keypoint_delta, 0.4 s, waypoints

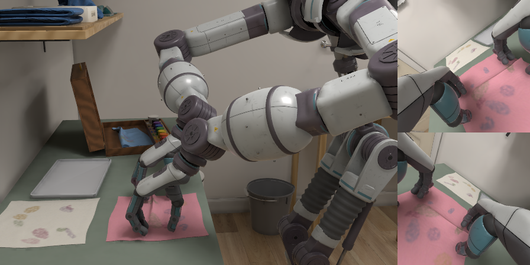R -117 526 1161, 0 100 0, -99 0 -12, 45, tips 21 25 153, 30 91 155, 6 90 154. L -100 527 975, 1 100 0, 100 -1 2, 45, tips 21 -26 153, 30 -91 155, 6 -91 154. Base. Camera 553, 0 29 96, 100 0 0

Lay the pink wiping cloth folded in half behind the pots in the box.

R500504500505500501496500500t500499500i500501500m500501500 L501504500505500500496500500t500501500i500500500m500499500 B500500500
